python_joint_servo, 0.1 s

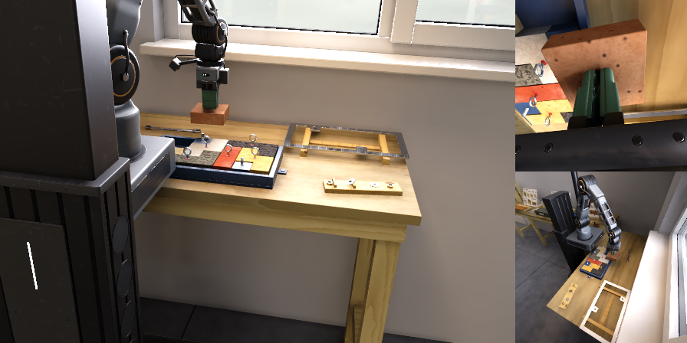R joints 19 20 121 0 38 -112, 419 -124 130, 0 0 -100, 100 6 0, 4. Torso joints 515. Base. Camera -794 -443 497, 90 14 -41, 17 -99 4
arm.servo_j([0.332, 0.355, 2.119, -0.005, 0.664, -1.954])
arm.gripper.move(0.004)
torso.move(0.515)
base.move(0.000, 0.000, 0.000)

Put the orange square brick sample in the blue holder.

arm.servo_j([0.245, 0.238, 2.308, -0.007, 0.594, -1.831])
arm.gripper.move(0.000)
